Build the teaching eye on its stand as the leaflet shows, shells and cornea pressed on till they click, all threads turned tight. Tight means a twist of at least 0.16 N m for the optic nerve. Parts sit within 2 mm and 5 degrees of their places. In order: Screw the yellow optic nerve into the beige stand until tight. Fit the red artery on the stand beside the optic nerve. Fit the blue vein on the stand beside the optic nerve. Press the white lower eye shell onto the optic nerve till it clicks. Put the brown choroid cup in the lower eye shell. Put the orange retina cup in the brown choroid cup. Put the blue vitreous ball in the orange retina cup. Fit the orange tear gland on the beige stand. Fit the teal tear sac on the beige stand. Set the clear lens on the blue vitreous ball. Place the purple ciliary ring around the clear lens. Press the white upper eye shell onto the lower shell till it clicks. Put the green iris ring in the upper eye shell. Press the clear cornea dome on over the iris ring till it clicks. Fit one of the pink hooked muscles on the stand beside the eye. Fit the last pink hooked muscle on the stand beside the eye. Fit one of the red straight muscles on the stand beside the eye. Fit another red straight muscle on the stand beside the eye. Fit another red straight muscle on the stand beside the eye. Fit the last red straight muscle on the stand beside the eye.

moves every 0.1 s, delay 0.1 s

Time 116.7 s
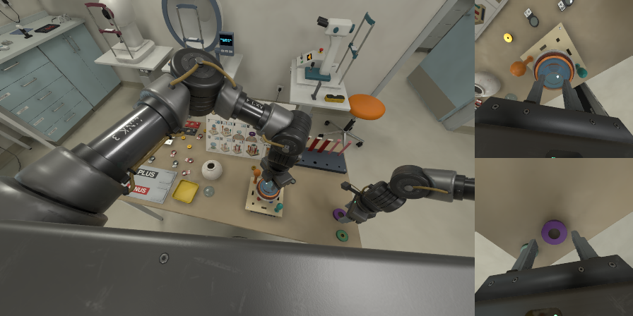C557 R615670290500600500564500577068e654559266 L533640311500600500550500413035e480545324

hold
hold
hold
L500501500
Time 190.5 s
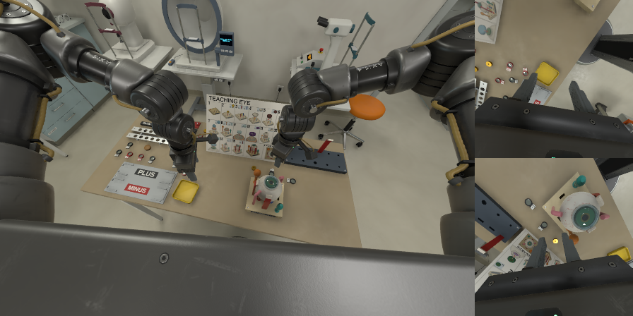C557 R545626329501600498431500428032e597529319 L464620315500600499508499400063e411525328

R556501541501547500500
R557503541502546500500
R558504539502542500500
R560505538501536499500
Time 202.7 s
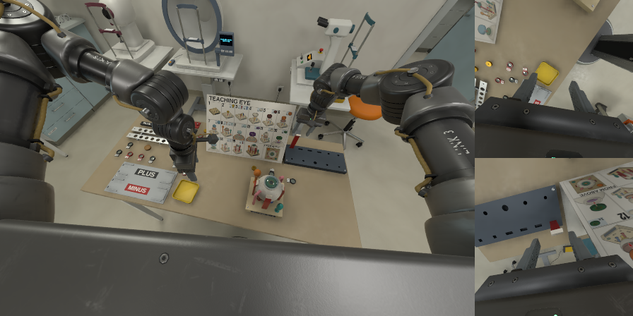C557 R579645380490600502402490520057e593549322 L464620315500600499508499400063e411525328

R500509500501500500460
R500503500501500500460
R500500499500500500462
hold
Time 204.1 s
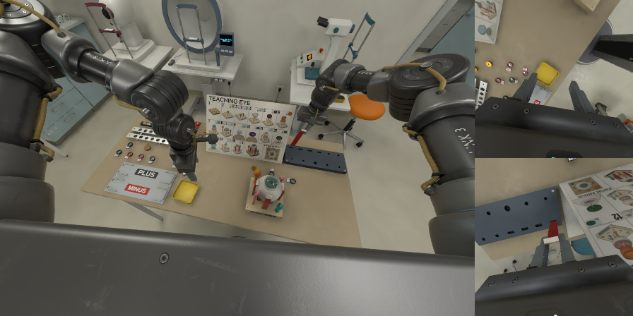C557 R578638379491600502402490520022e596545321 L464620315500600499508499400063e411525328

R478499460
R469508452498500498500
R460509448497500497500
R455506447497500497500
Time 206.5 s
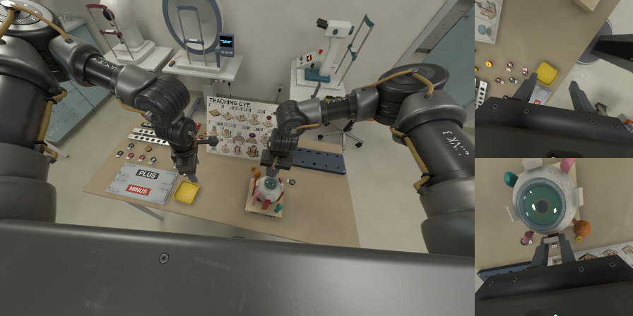C557 R537648326499600496402499519022e591549323 L464623315500600499508499400063e411528329

R500506500
R500506500
R500505500
R500504500
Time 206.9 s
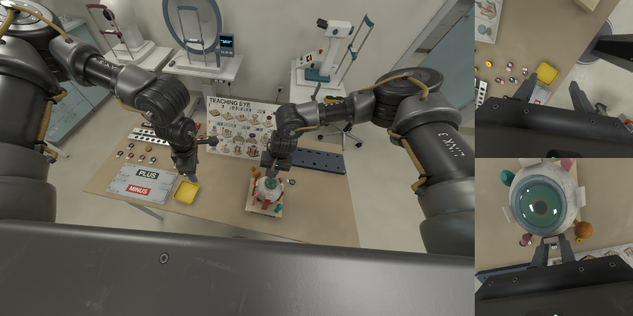C557 R537650326499600496402499519022e591551323 L464623315500600499508499400063e411528329

hold
hold
hold
R500500500500500500510
hold
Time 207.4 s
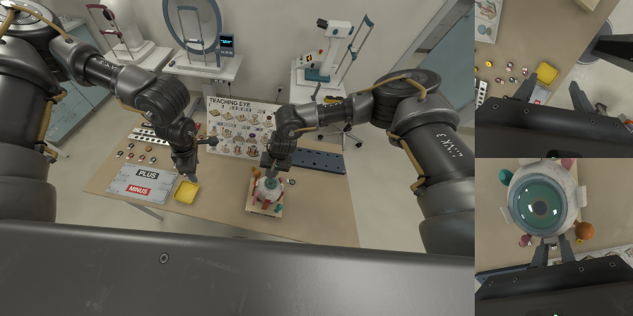C557 R537651326499600496402499519022e591552323 L464623315500600499508499400063e411528329

hold
hold
R500496500
R500489500
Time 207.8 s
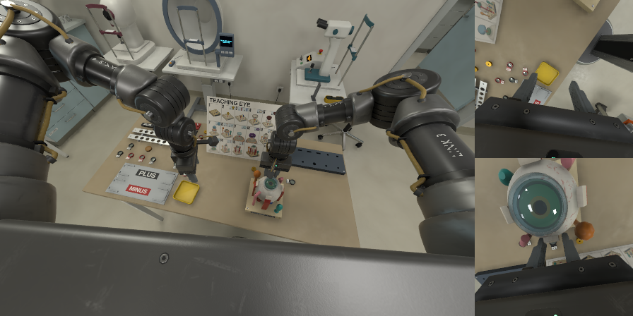C557 R537651326499600496402500519032e591552323 L464623315500600499508499400063e411528329

R501476501
R502461501
R506449505501500500500
R513443509502500500500
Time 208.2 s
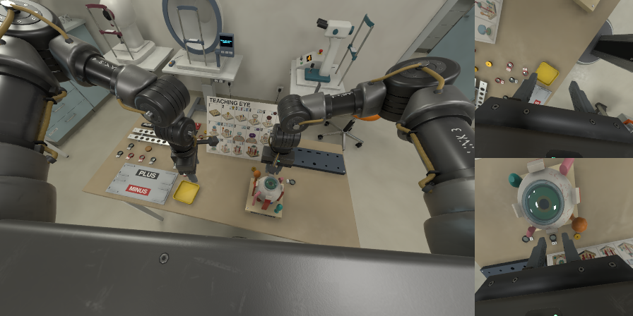C557 R538641326499600496402499519032e592546322 L464623315500600499508499400063e411528328

R521447513502500499540e519456490
R530455515502500499540e521456486
R534471515501500499540e522463485
R534488513501500499540e524480486
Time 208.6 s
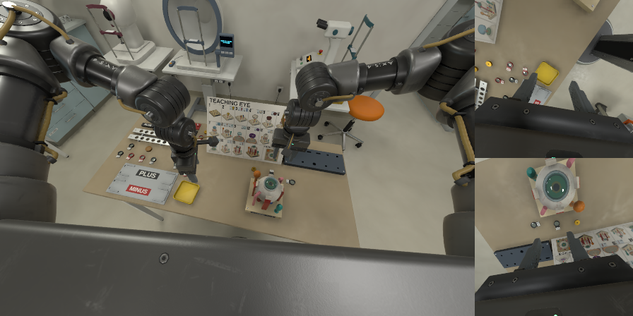C557 R546622332499600500402499519057e599530319 L464623315500600499508499400063e411528329

R528502510500500500540e518496491
R516509506500500500531e509507497
R506508503e503506500
R501505501
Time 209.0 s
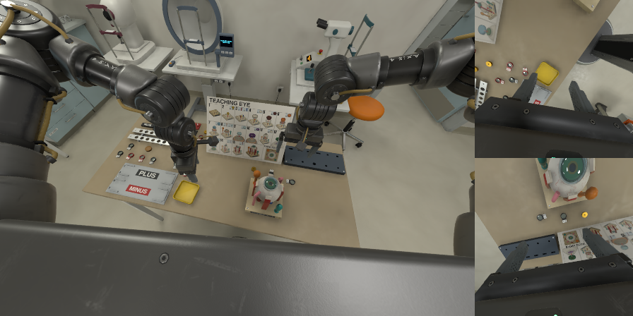C557 R555622335499600500402499519110e606526315 L464623315500600499508499400063e411528329

hold
hold
R500500499
hold
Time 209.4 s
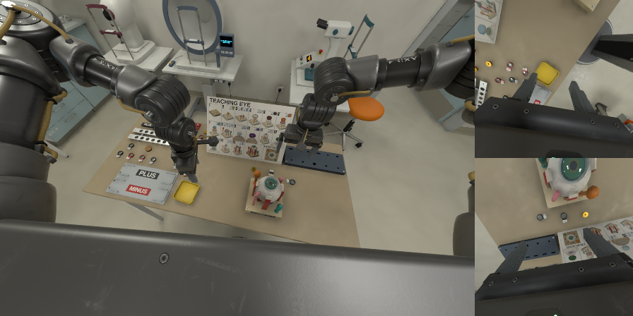C557 R555623335500600500402500519110e607527315 L464623315500600499508499400063e411528329

hold
hold
hold
hold
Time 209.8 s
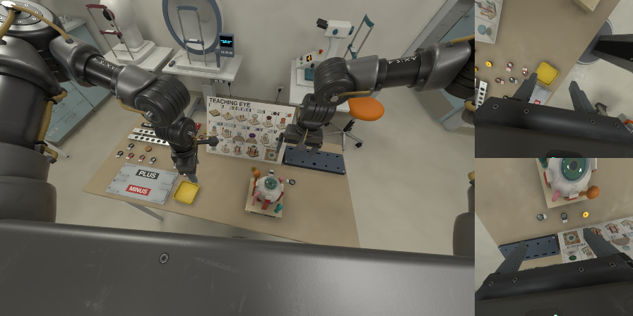C557 R555623335500600500402500519110e607527315 L464623315500600499508499400063e411528329

hold
hold
hold
hold
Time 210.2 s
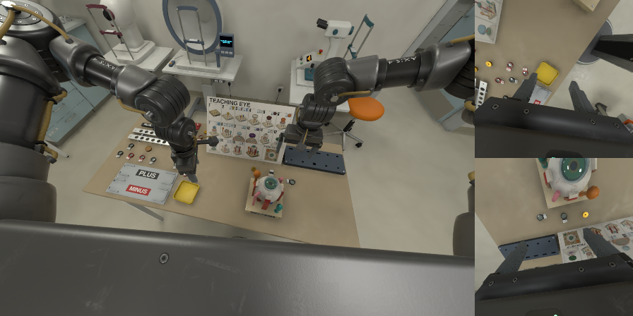C557 R555623335500600500402500519110e607527315 L464623315500600499508499400063e411528329

done
